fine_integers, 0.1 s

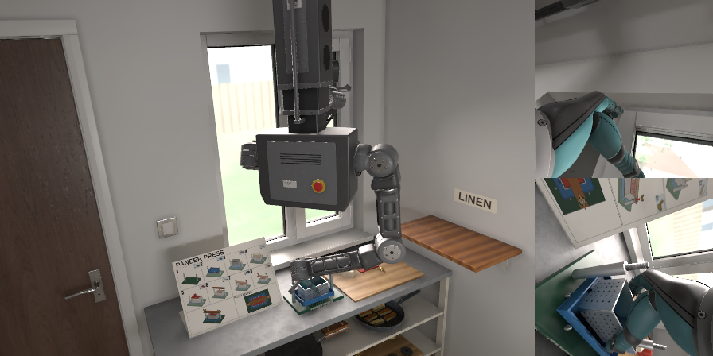R 108 50 68, 48 -41 -78, 64 77 -1, 78, tips 15 0 124, 23 93 125, 6 93 125, -10 40 66. L 463 116 970, 85 52 13, 36 -36 -86, 96, tips 15 12 123, 21 -106 124, 4 -106 125, -13 -107 122. Base. Camera -1213 -425 982, 86 42 -28, 42 -90 -7
10834,5006,6788,8394,23390,-3156,7843,1494,-20,12436,2345,9322,12541,608,9323,12541,-1011,4008,6553,46290,11641,97040,-15159,3890,-12453,9600,1504,1206,12306,2111,-10574,12421,395,-10628,12528,-1256,-10685,12157,0,0,0

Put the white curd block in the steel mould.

10834,5006,7888,8395,23390,-3154,7876,1506,-72,12431,2339,9329,12538,606,9312,12545,-1010,4018,6595,46291,11639,97039,-15160,3891,-12453,9600,1504,1206,12306,2111,-10574,12421,395,-10628,12528,-1256,-10685,12157,-8,7,-1
